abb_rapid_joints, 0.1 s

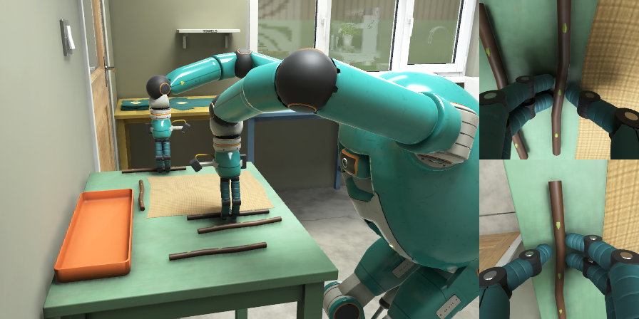R joints 129 75 -103 80 -70 77 120, 603 -326 817, 0 2 -100, 3 100 2, 13, tips 0 -16 146, 12 15 147, -12 14 147. L joints 139 48 -101 105 -72 72 -10, 469 31 815, 0 3 -100, -1 -100 -3, 11, tips 0 15 143, 12 -13 145, -12 -13 145. Torso joints 323. Base. Camera 623 912 1220, -19 -93 -30, -98 20 0
T_ROB_R: MoveAbsJ [128.8,74.9,-103.3,79.7,-70.2,77.1,119.5], vmax, fine, tool0;
T_ROB_R: g_MoveTo 13.4;
T_ROB_R: Set_thumb [0.0,-16.1,145.9];
T_ROB_R: Set_index [11.5,14.5,147.0];
T_ROB_R: Set_middle [-11.5,14.3,146.9];
T_ROB_L: MoveAbsJ [139.2,47.5,-101.0,104.7,-72.3,71.8,-10.3], vmax, fine, tool0;
T_ROB_L: g_MoveTo 11.4;
T_ROB_L: Set_thumb [0.0,15.1,143.3];
T_ROB_L: Set_index [11.5,-13.4,145.2];
T_ROB_L: Set_middle [-11.5,-13.3,145.2];
Set_torso [322.6];
Set_base [0.0,0.0,0.0];

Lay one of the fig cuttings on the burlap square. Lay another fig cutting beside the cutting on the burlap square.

T_ROB_R: MoveAbsJ [128.5,74.9,-103.3,79.7,-70.0,76.8,119.4], vmax, fine, tool0;
T_ROB_R: g_MoveTo 0.0;
T_ROB_R: Set_thumb [0.0,-2.1,139.9];
T_ROB_R: Set_index [11.5,4.5,143.0];
T_ROB_R: Set_middle [-11.5,4.3,142.9];
T_ROB_L: MoveAbsJ [139.1,47.5,-101.1,104.6,-72.3,71.9,-10.4], vmax, fine, tool0;
T_ROB_L: g_MoveTo 0.0;
T_ROB_L: Set_thumb [0.0,4.4,139.5];
T_ROB_L: Set_index [11.5,-3.4,142.2];
T_ROB_L: Set_middle [-11.5,-3.3,142.2];
Set_base [0.1,0.0,0.0];
